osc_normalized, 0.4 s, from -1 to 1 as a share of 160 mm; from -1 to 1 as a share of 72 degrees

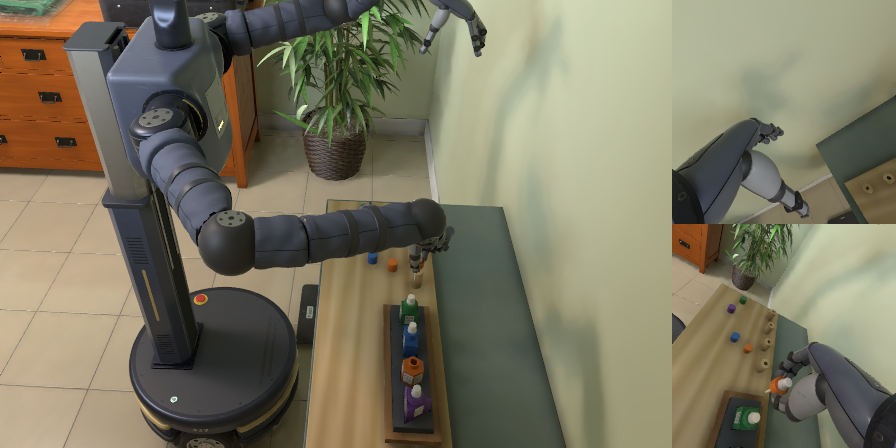R 553 -302 183, 0 0 -100, 33 94 1, 20, tips 15 29 124, 24 64 125, 7 63 125, -10 43 56, -22 42 51. L 625 76 450, 0 0 -100, -100 0 0, 96, tips 15 12 123, 21 -106 124, 4 -106 125, -13 -107 122, -28 -104 102. Base. Camera 399 -1105 985, -1 75 -66, 100 3 2

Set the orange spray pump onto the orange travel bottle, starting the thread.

[-0.044, -0.567, 0.090, -0.001, 0.000, 0.189, 0.89, 0.008, 0.038, -0.009, -0.004, -0.013, -0.001, -0.005, -0.009, -0.003, 0.000, 0.000, 0.000, 0.000, 0.000, 0.000, 0.000, 0.000, 0.000, 0.000, 0.000, 0.000, -1.00, 0.000, 0.000, 0.000, 0.000, 0.000, 0.000, 0.000, 0.000, 0.000, 0.000, 0.000, 0.000, 0.000, 0.000, 0.000, 0.000, 0.000, 0.000]
